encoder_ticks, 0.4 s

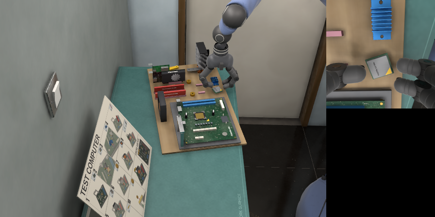R joints 127 31 -123 108 -68 26 -25, 740 -164 839, 0 1 -100, -99 -12 0, 39, tips 0 -31 159, 15 30 160, -15 30 160. Torso joints 425. Base. Camera 830 1218 1939, 8 -74 -67, -100 -9 -3
3494,2401,644,3275,1273,2340,1769,39,0,-31,159,15,30,160,-15,30,160,425,0,0,2048

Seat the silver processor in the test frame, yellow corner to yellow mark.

3474,2408,677,3269,1241,2333,2182,39,0,-31,159,15,30,160,-15,30,160,424,0,0,2048
